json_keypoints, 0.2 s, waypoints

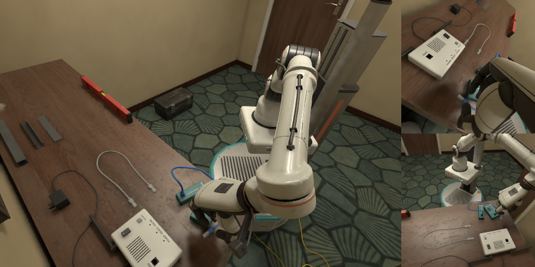R 402 601 839, -9 14 -99, 72 -68 -16, 12, tips 24 43 155, 24 91 157, 9 62 105, -14 57 94, -30 55 84. Camera 480 824 1402, -7 -73 -68, -100 3 7
{"arm": {"points": [412.4, 583.3, 956.9, 390.2, 611.5, 841.2, 413.2, 589.8, 836.0], "thumb": [24.5, 42.9, 154.9], "index": [24.5, 90.7, 156.7], "middle": [8.9, 61.7, 105.5], "ring": [-14.2, 56.8, 94.0], "little": [-30.3, 55.0, 84.3]}}

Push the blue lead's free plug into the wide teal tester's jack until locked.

{"arm": {"points": [399.8, 588.7, 950.7, 389.9, 611.1, 832.2, 414.9, 590.9, 830.6], "thumb": [23.7, 42.7, 154.9], "index": [24.2, 90.7, 156.6], "middle": [8.8, 62.4, 105.1], "ring": [-14.2, 57.0, 94.3], "little": [-30.1, 55.4, 84.0]}}
